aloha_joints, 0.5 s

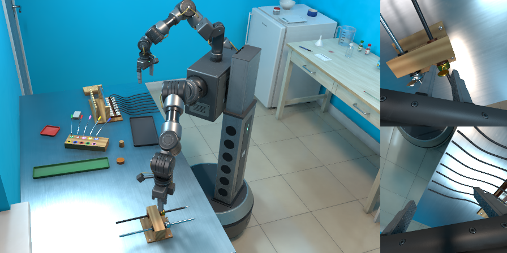R joints 137 -12 -121 93 -45 44 -160, 453 63 940, 0 0 -100, 0 100 0, 110. L joints 23 127 -127 66 15 57 -87, -128 836 883, 0 0 -100, 21 -98 0, 29. Torso joints 560. Base. Camera -690 1789 2009, 36 -74 -56, -88 -47 5
[0.396, 2.217, -2.220, 1.156, 0.263, 0.993, -1.516, 0.26, 2.392, -0.206, -2.107, 1.621, -0.783, 0.764, -2.793, 1.00, 0.560, 0.000, 0.000, 0.000]

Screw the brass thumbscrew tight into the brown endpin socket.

[0.484, 2.254, -2.059, 1.157, -0.170, 1.003, -0.754, 0.26, 2.392, -0.206, -2.106, 1.622, -0.783, 0.764, -2.793, 1.00, 0.560, 0.000, 0.000, 0.000]
